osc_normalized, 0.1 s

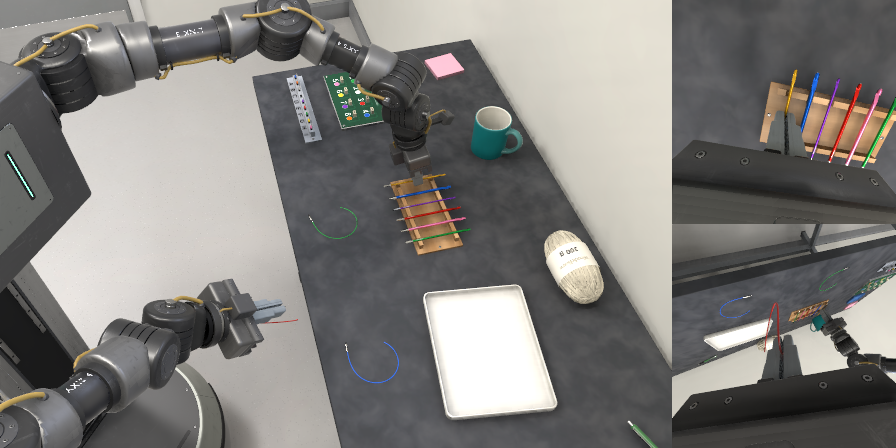R 503 144 167, 35 74 -57, -80 55 23, 2. L 572 625 34, 14 11 -98, 63 -78 0, 2. Camera 857 -299 1081, -29 55 -78, 90 44 -3

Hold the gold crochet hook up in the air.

[0.000, 0.000, 0.000, 0.000, 0.000, 0.000, 1.00, -0.041, -0.066, 0.074, -0.019, 0.004, 0.014, 0.99]
